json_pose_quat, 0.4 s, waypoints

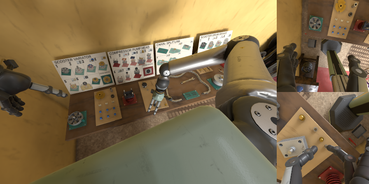R 370 -285 77, -7 5 -100, -65 76 9, 22, tips 0 -23 145, 23 102 129, 0 17 146, -23 99 132. L 415 249 422, 0 0 -100, 0 -100 0, 126, tips 0 76 145, 23 -74 147, 0 -74 147, -23 -74 147. Base. Head -23 57. Camera 119 -28 740, 50 -21 -84, -39 -92 0
{"right": {"position": [0.370, -0.285, 0.077], "rotation": [0.022, 0.346, -0.937, -0.037], "gripper": 0.022, "thumb": [0.000, -0.023, 0.145], "index": [0.023, 0.102, 0.129], "middle": [0.000, 0.017, 0.146], "ring": [-0.023, 0.099, 0.132]}, "left": {"position": [0.415, 0.249, 0.422], "rotation": [0.001, 1.000, 0.000, -0.002], "gripper": 0.126, "thumb": [0.000, 0.076, 0.145], "index": [0.023, -0.074, 0.147], "middle": [0.000, -0.074, 0.147], "ring": [-0.023, -0.074, 0.147]}, "base": [0.000, 0.000, 0.000], "head": [-0.399, 0.992]}

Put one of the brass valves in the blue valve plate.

{"right": {"position": [0.370, -0.286, 0.060], "rotation": [0.020, 0.350, -0.936, -0.039], "gripper": 0.019, "thumb": [0.000, -0.021, 0.145], "index": [0.023, 0.103, 0.129], "middle": [0.000, 0.018, 0.146], "ring": [-0.023, 0.102, 0.130]}, "left": {"rotation": [0.001, 1.000, 0.000, -0.003]}}
